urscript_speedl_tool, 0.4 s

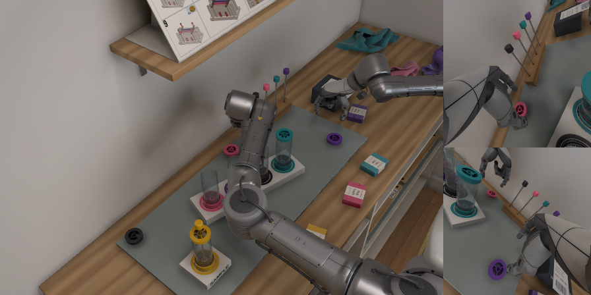R 308 949 1125, 0 100 0, -87 0 49, 45, tips 12 9 134, 16 93 136, 7 47 80, -11 43 71. L 15 960 1063, 1 100 -1, 6 -1 -100, 44, tips 12 -9 134, 17 -92 136, 7 -47 80, -11 -44 71. Base. Camera 1084, -4 69 72, 100 6 0

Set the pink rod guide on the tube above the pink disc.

speedl(in_tool([0.000, 0.000, 0.000, 0.00, 0.00, 0.00]), a=5) # right
rq_move(145) # right
set_thumb([0.000, 0.000, 0.000]) # right
set_index([0.000, 0.000, 0.000]) # right
set_middle([0.000, 0.000, 0.000]) # right
set_ring([0.000, 0.000, 0.000]) # right
speedl(in_tool([-0.090, -0.057, 0.125, 0.01, 0.01, -0.22]), a=5) # left
rq_move(145) # left
set_thumb([0.000, 0.000, 0.000]) # left
set_index([0.000, 0.000, 0.000]) # left
set_middle([0.000, 0.000, 0.000]) # left
set_ring([0.000, 0.000, 0.000]) # left
set_base([0.000, 0.000, 0.000])
